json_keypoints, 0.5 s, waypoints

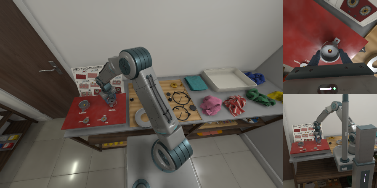R 472 352 122, 0 0 -100, 62 -79 0, 62. Base. Camera 0 144 759, 63 -6 -78, -9 -100 0
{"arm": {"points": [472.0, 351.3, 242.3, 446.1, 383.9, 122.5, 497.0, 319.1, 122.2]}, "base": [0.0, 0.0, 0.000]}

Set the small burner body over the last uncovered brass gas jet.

{"arm": {"points": [473.1, 351.2, 236.7, 449.3, 378.9, 116.9, 493.9, 322.0, 116.6]}}
